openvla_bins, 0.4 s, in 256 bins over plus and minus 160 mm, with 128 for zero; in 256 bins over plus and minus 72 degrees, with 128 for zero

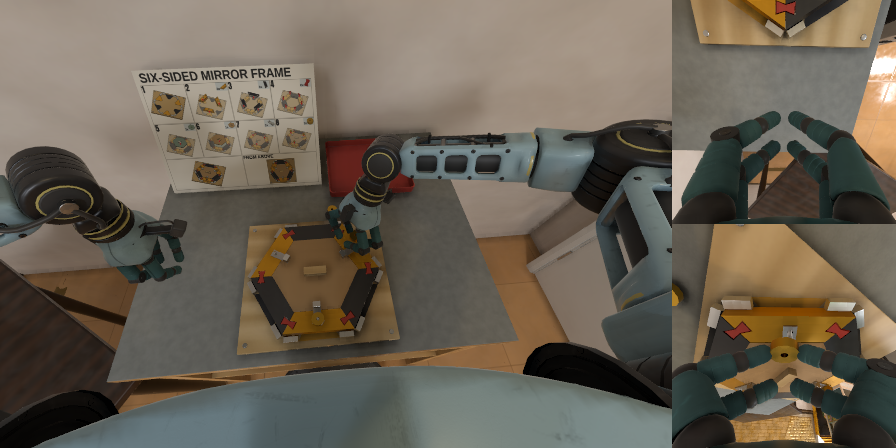R 25 43 588, -26 70 66, 61 65 -45, 20, tips 18 -18 109, 19 19 109, -19 13 107, -19 -14 106. L -314 73 480, 0 53 85, 10 85 -52, 7, tips 19 12 131, 19 -11 131, -19 -12 131, -19 11 131. Base. Head -5 58. Camera 586, 0 -53 -85

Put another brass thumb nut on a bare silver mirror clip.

127 134 127 127 120 122 12 128 128 128 128 128 128 128 128 128 128 128 128 128 128 128 128 128 128 17 128 128 128 128 128 128 128 128 128 128 128 128 128 128 128 128 128
